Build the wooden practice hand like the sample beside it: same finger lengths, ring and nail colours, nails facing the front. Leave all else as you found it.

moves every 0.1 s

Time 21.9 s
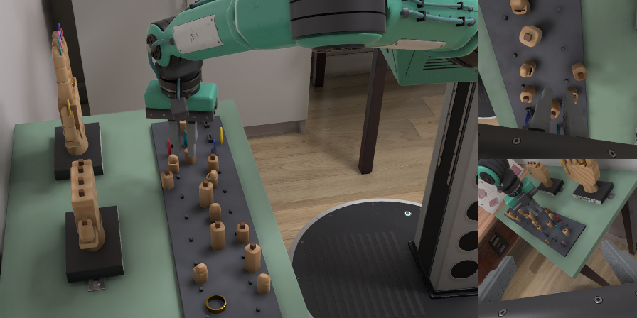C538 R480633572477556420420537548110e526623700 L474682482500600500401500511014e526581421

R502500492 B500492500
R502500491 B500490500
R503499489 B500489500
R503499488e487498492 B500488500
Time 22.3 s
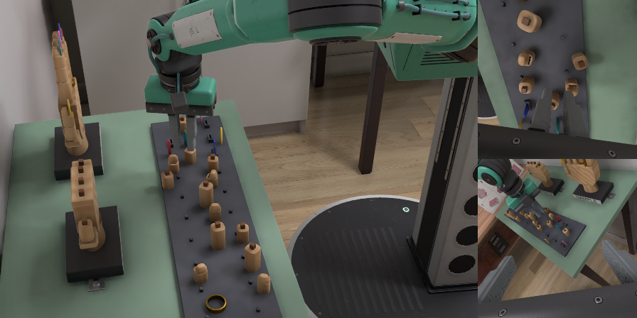C538 R481633572477556420420537548110e521624701 L473682487500600500401500511014e525581425

R502499488e487495491 B500487500
R502499486e486497491 B500486499
R503499485 B500485499
R503500485 L501500500 B500485500
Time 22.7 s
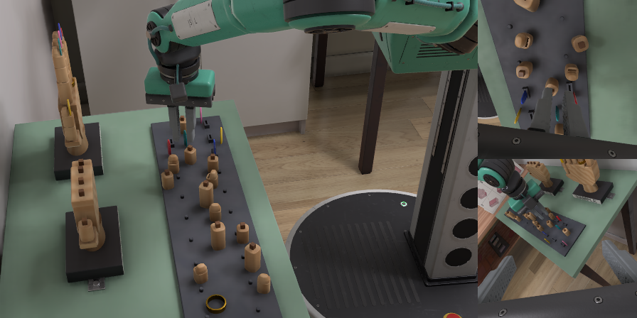C538 R481633572477556420420537548110e515622704 L473682492500600500401500511014e524580431

R502499485 B500484500
R502499484 B500484500
R503499483 B500483500
R503499484 B500483500
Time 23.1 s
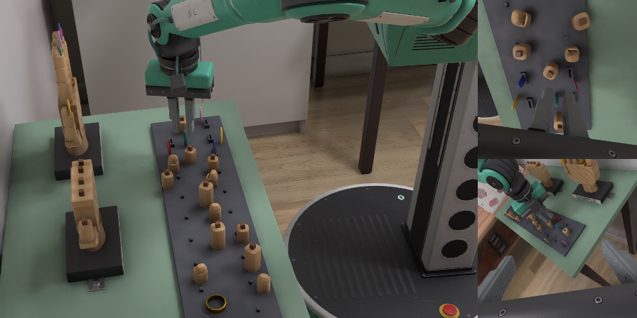C538 R480633572477556420420536548110e507622705 L472682500500600500401500511014e524580438

R503499484 B500483500
R503499484 B500484500
R503499484 B500484500
R503499485 B500485499
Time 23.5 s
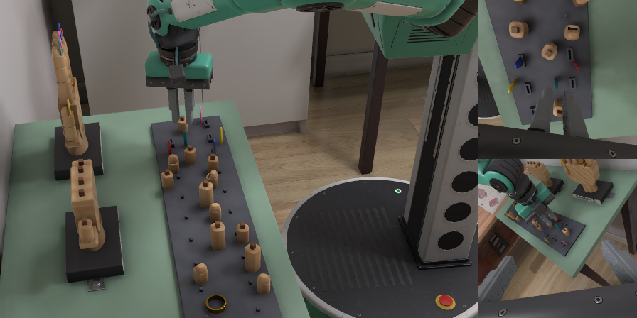C538 R480633572477556420420536548110e500622706 L471682507500600500401500511014e523580445

R503499486 B500485499
R503499486 B500486500
R502500487 B500487500
R502500488 B500488500
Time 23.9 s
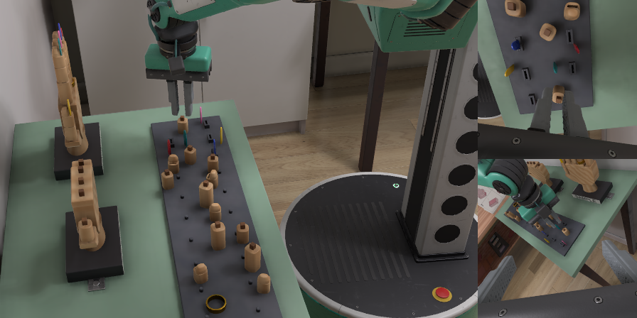C538 R480633573477556420421536549110e495622707 L470682513500600500401500511014e522580451

R502499489e491497491 B500489500
R502499491 B500490500
R502499492 B500492500
R502499493 B500493500
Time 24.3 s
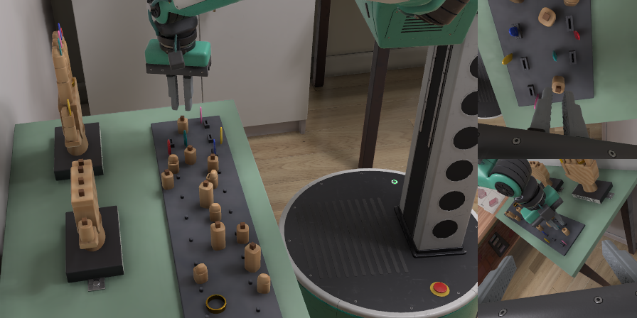C538 R480633573477556420420537548110e491621707 L470682517500600500401500511014e522580455

R502499494 B500495500
R502499496 B500496500
hold
hold
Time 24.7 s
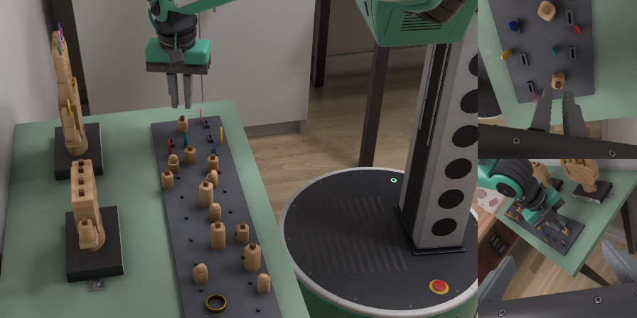C538 R480633573477556420420536548110e490621707 L470682519500600500401500511014e522580457

hold
L501500500
L501503499
L501507498
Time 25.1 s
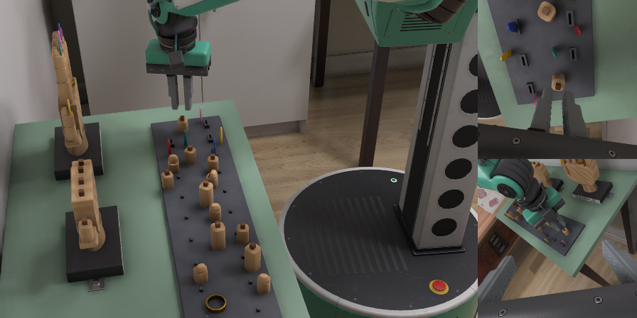C538 R480633573477556420420536548110e490621707 L470683518500600500401500511014e521581457

L501511498500499500500
L501513499
L501512500
L501509500
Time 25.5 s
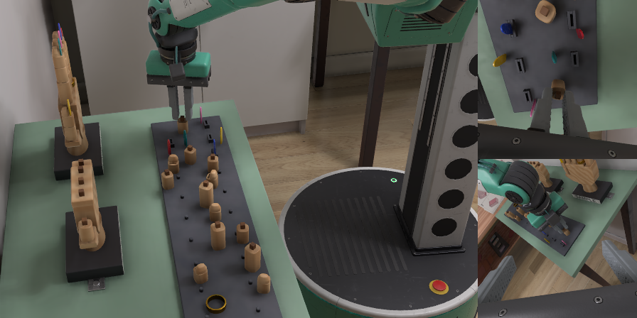C538 R480633573477556420420536548110e490621707 L470688518501600500401501510014e520583457

L501505500
L501502500
hold
L501500501500500500486
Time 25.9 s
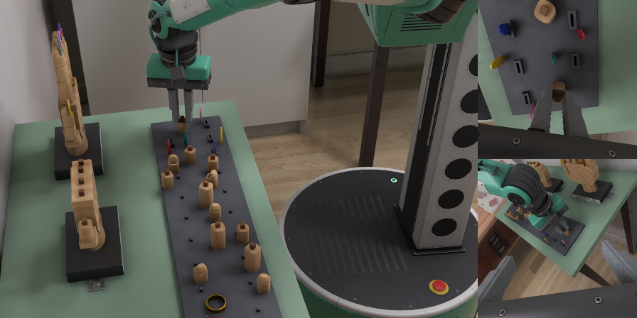C538 R481633573477556420420536548110e490621707 L470689518500600500401500510014e519584458

hold
L501500500
hold
L501499500
L501493500
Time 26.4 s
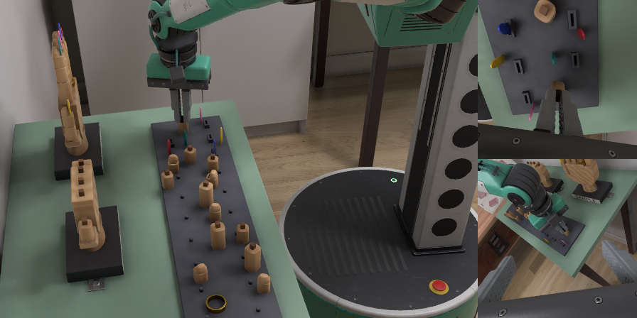C538 R480633573477556420420536548110e490621707 L470689518500600500401500510006e519584458

L501484500
L501472499
L500463496
L496459485500499500500
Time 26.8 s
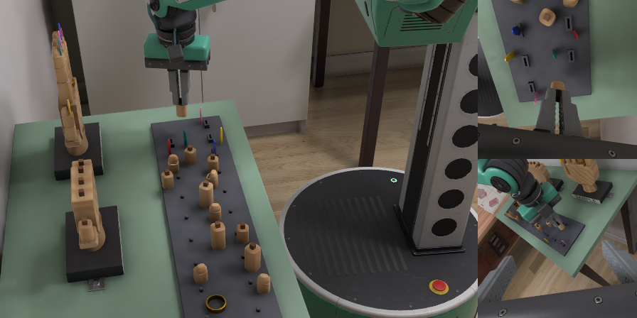C538 R480633573477556420420536548110e490621707 L470677516500600500401500510006e524579456

L492460473500497500500
L489464464500495500500
L486469458499494500500
L484473455499492500500
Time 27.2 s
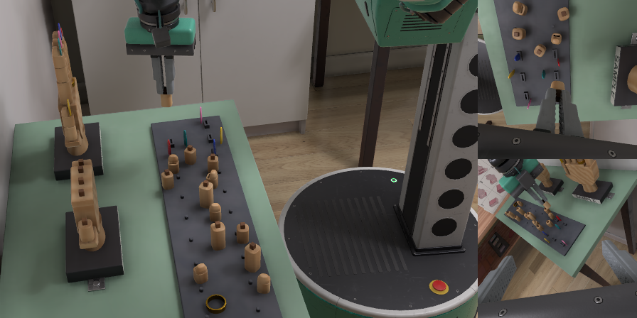C538 R481633573477556420420536548110e490621707 L464662500500600500400500502006e534576449

L483475454499491500500
L483477452500491500500
L482479452500492501500e507507492
L480482452499492501500
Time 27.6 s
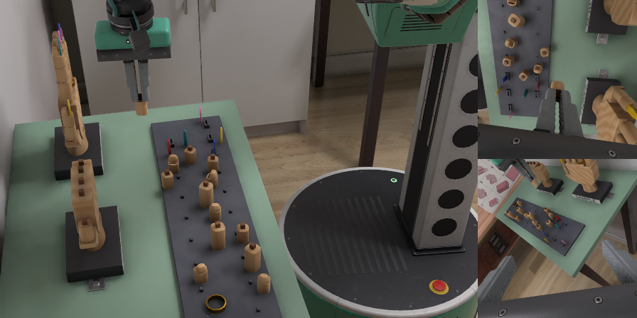C538 R480633573477556420420536548110e490621707 L457653479500600500401500489006e541578445

L478483453499492500500
L476485454499493500500
L474487456499495500500
L474491462
